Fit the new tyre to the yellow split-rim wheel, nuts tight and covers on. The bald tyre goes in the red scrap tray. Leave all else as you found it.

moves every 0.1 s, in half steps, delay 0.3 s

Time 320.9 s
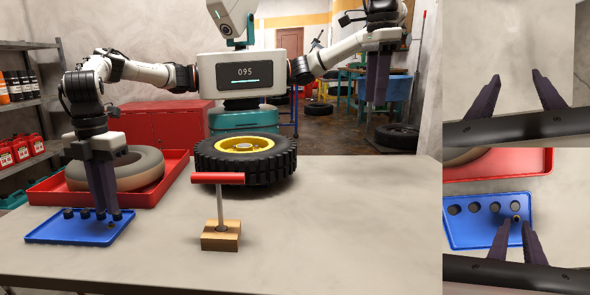C517 R432575391500600500593500463022e417498464 L597532436500600500516500599062e635481498

R502538501
R501532498
R500522500
hold
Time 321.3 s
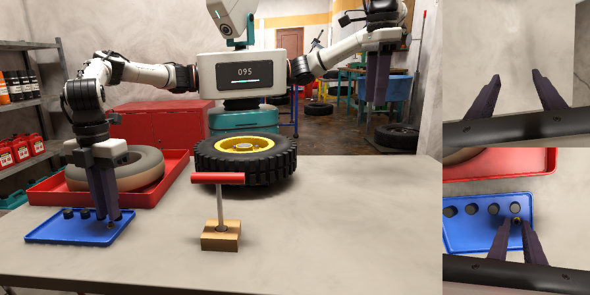C517 R432580391500600500593500463022e417500464 L597532436500600500516500599062e635481498

R500502500
hold
R500500500500500500486
hold
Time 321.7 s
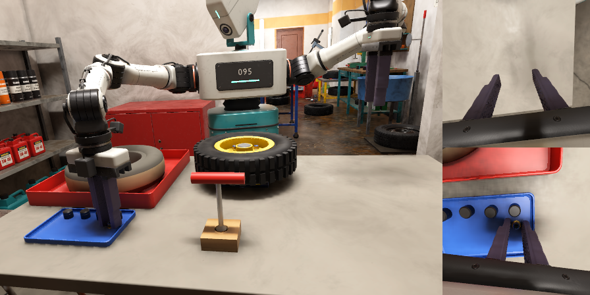C517 R432584391500600500593500463022e417503463 L597532436500600500516500599062e635481498

R500500500
hold
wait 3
R500500500500500500496
hold
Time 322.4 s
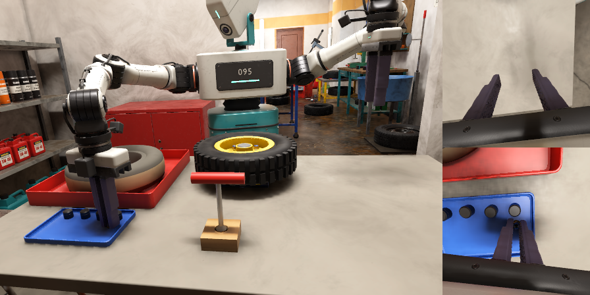C517 R432584391500600500593500463012e417503463 L597532436500600500516500599062e635481498

hold
R502486501500494500500e502488501
R505472504500482500500e501478503
R517454511500458500500
R531446524500432500500
R544452535500414500500
R554462542502404501500e487478516
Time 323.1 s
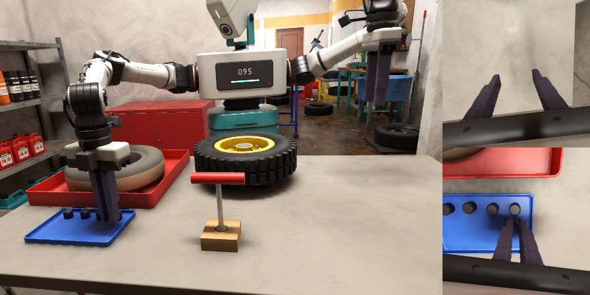C517 R434578392500600500598500479012e417499465 L597532436500600500516500599062e635481498

R558468543502398501500e493478512
R556472542502396501500e494484510
R551474540503396499500e494490509
R550476537501394498500e496492505
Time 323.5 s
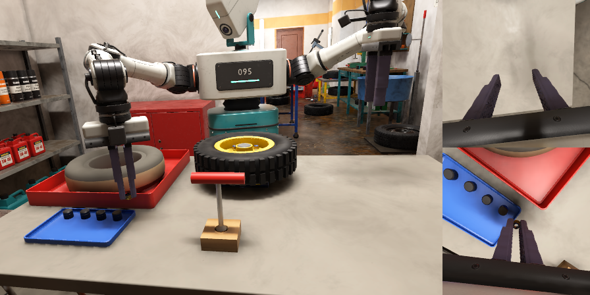C517 R445569401500600499587501549012e413493469 L597532436500600500516500599062e635481498

R548476535500394500500e498494504
R548476535500394500500e502494501
R548476535502394501500e504494500
R546476536502394501500e505494498
